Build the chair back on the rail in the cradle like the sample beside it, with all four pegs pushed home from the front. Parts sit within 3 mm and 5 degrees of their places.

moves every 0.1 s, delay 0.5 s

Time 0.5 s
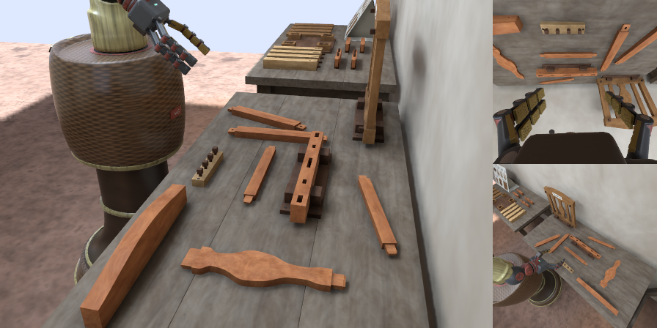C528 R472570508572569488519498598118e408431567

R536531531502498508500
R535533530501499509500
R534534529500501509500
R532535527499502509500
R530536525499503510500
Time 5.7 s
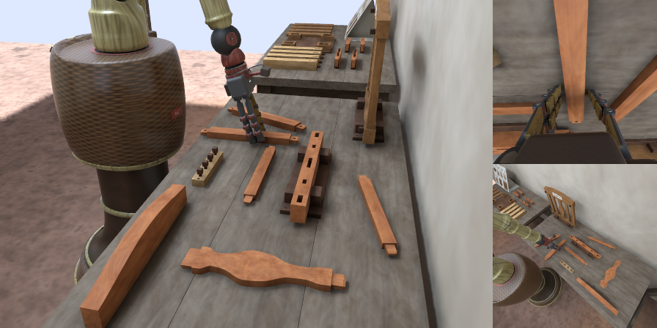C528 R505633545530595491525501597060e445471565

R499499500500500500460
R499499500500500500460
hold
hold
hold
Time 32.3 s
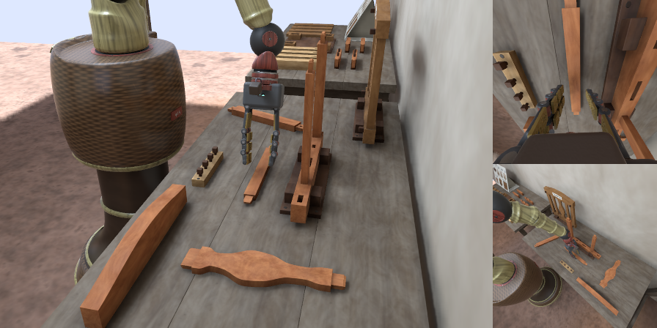C528 R505625489492595469597500475048e463471541

hold
R499499500
R498501499
R498505498500500501500
R498509497
R498512496
R498512496
R498510497
R498505498
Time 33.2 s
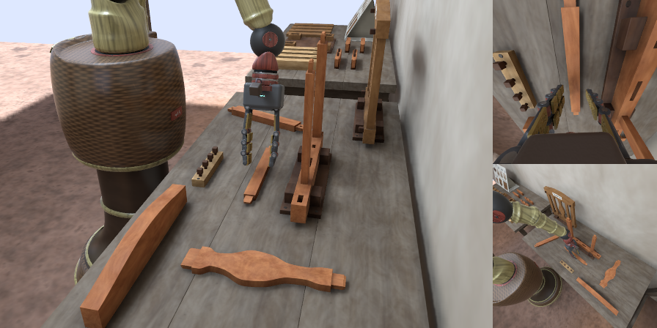C528 R505626489492595469597500475048e464472540

R499502499
hold
hold
R500498501500500500460
R499499500500500500460
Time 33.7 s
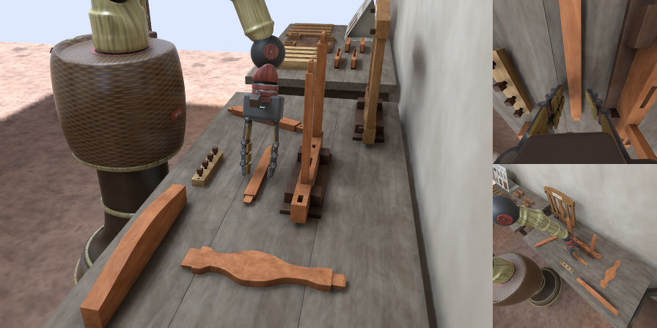C528 R505632487491595469597501475048e466477538

R499499500500500500460
hold
R500498501500500500460
R499498501500500500462
hold
hold
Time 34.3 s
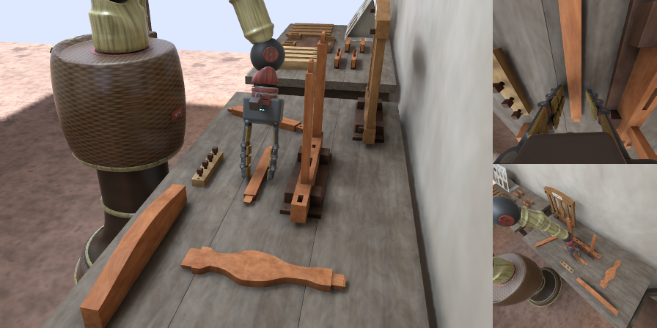C528 R505633486491595469597501475047e466477538

hold
hold
R500497500
R500493500
R499487500
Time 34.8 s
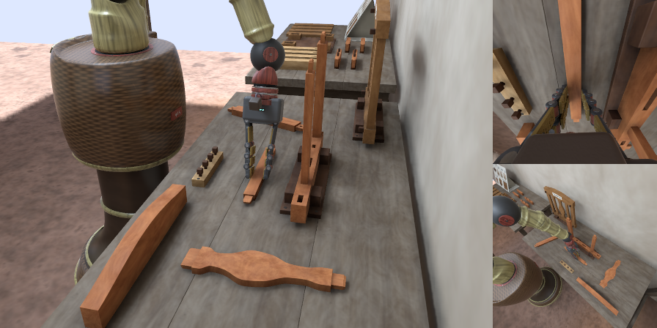C528 R505633487491595469597501475027e466477538

R499481501
R499478501
R499481501
R499486500500500500500
hold
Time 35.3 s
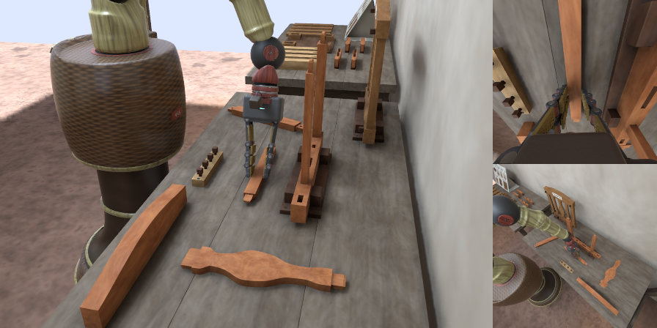C528 R505631486491595469597501475027e466476538

R499497500
hold
hold
R500497500500501495500
R500495500501503489500
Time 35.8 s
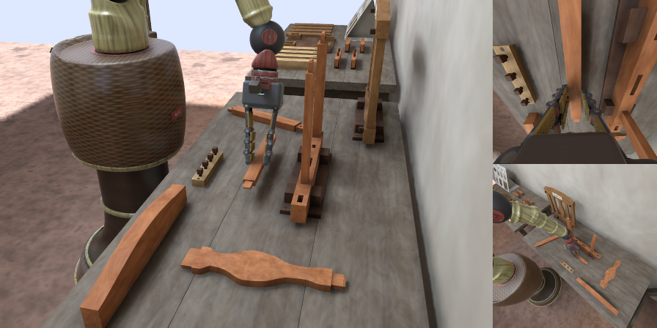C528 R505623486491595469597501475027e463469540

R499490498501506483500
R499486496502509479500
R499483496503511477500
R500480495504512476500
R502477495505513476500
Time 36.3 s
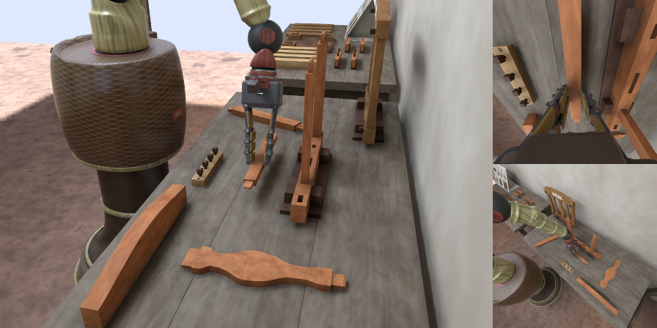C528 R505623486495595469597496474027e462469540

R503475495506515476500
R505475496507516477500
R506476499508515478500
R509476503509515478500
R511478506510515478500
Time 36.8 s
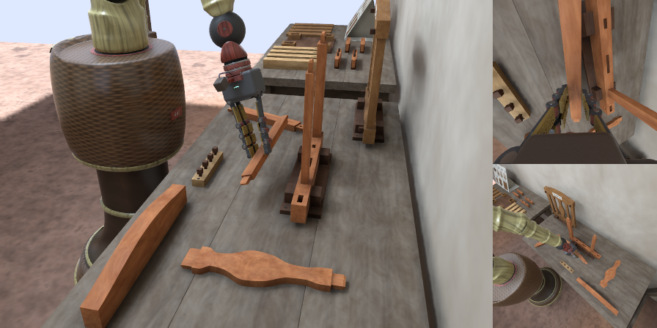C528 R505614484528592472581462456027e448462540

R514480509510515478500
R517483513511514478500
R521485517513513478500
R523488520514512478500
R526490523514511478500
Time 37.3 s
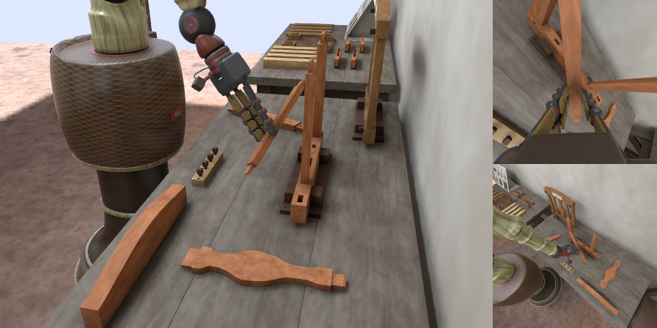C528 R510601484559576472539444427027e443451534

R527493525515509479500
R528495525516507479500
R526497525516506480500
R522498521515505483500
R517499517514503486500
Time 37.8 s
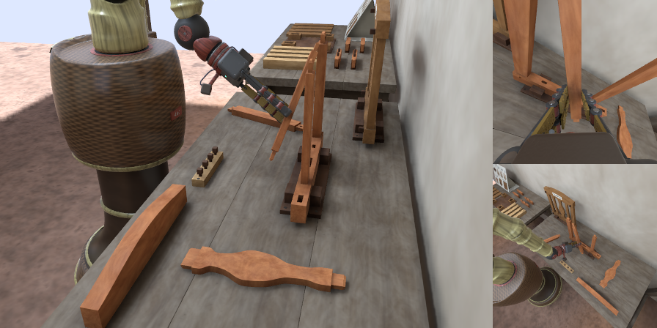C528 R520594491576558471501455411027e445454534

R510498511511501490500
R504499506508501494500
R502499502505500497500
R501499501503500498500
hold
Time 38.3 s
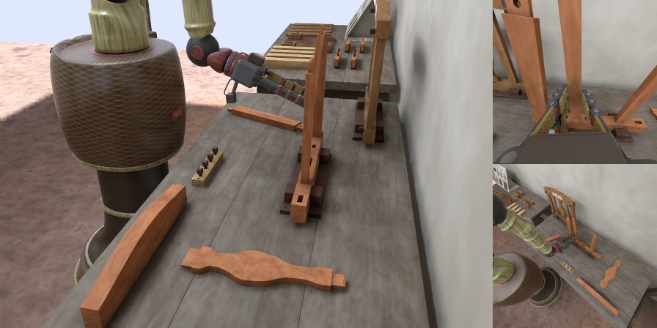C528 R534593504589537474477486404027e456463535

hold
hold
R499499501
R499501501
R499503501501500499500
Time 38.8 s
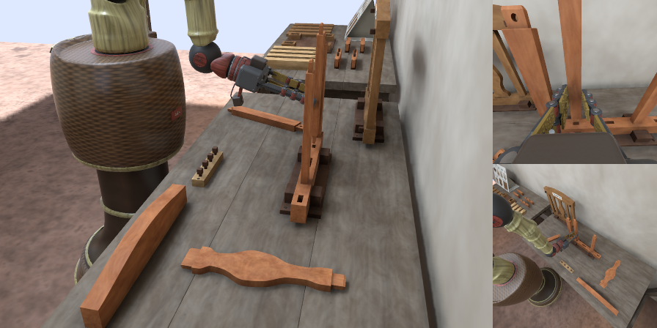C528 R536593506592532477475500403027e459467533

R499504501
R498504500
R499503500
R499503500
R499504500
R499504500
R499504501
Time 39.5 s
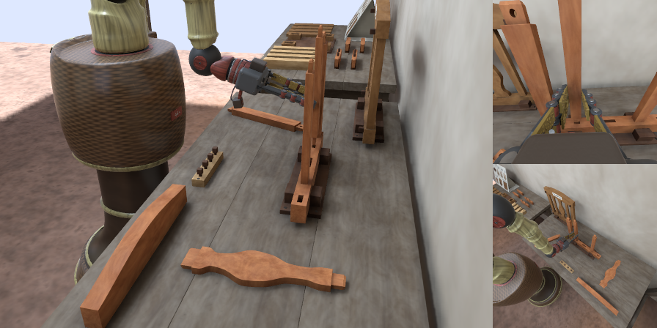C528 R536595506592532477475501403027e460469532

R499504501
R499504501
R499504501
R499504501
R499505501
